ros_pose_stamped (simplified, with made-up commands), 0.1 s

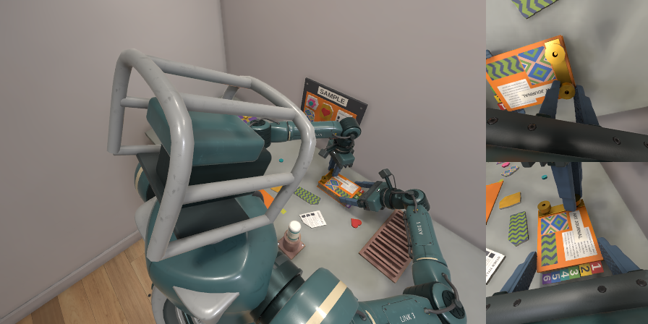R 564 -62 35, -1 82 -57, 100 1 -1, 92. L 590 37 50, -2 1 -100, 48 88 0, 23. Base. Camera -54 -208 774, 42 53 -73, 75 -66 -4
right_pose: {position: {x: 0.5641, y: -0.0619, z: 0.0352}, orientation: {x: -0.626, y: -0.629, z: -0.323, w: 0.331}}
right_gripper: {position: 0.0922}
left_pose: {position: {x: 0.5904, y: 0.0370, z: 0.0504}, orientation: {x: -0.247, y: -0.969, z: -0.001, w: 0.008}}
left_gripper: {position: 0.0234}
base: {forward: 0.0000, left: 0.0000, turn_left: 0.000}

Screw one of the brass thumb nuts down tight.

right_pose: {position: {x: 0.5637, y: -0.0621, z: 0.0349}, orientation: {x: -0.625, y: -0.630, z: -0.323, w: 0.331}}
right_gripper: {position: 0.0864}
left_pose: {position: {x: 0.5908, y: 0.0368, z: 0.0514}, orientation: {x: -0.200, y: -0.980, z: 0.001, w: 0.008}}
left_gripper: {position: 0.0196}
